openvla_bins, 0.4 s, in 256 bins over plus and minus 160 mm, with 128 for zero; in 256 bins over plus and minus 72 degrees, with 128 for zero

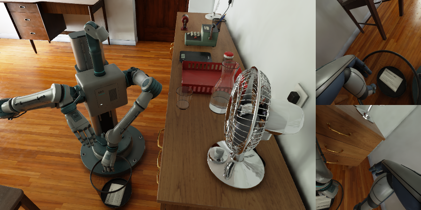R -324 138 916, -1 75 66, 73 46 -51, 93, tips 15 -10 122, 21 103 119, 4 105 123, -13 105 119, -28 101 98. L -283 358 1202, 11 59 80, 47 -74 49, 28, tips 15 -26 122, 21 -69 123, 4 -69 123, -13 -70 120, -28 -72 108. Camera 1429, 1 -76 -65

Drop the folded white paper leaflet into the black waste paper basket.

128 128 128 128 128 128 255 128 128 128 128 128 128 128 128 128 128 128 128 128 128 128 128 110 113 125 127 129 76 128 128 128 128 128 128 128 128 128 128 128 128 128 128 128
